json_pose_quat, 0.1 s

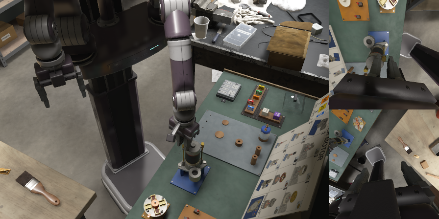R 284 -333 473, 0 0 -100, -26 -97 0, 94. L 461 -37 190, 0 0 -100, -98 -22 0, 21. Base. Camera 1002 -486 1119, -56 39 -73, 60 80 -4
{"right": {"position": [0.284, -0.333, 0.473], "rotation": [0.001, 0.991, -0.132, -0.002], "gripper": 0.094}, "left": {"position": [0.461, -0.037, 0.190], "rotation": [0.000, 0.780, -0.626, -0.001], "gripper": 0.021}, "base": [0.000, 0.000, 0.000]}

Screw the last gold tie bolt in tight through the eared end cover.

{"left": {"position": [0.462, -0.038, 0.190], "rotation": [0.000, 0.780, -0.626, -0.002], "gripper": 0.010}}
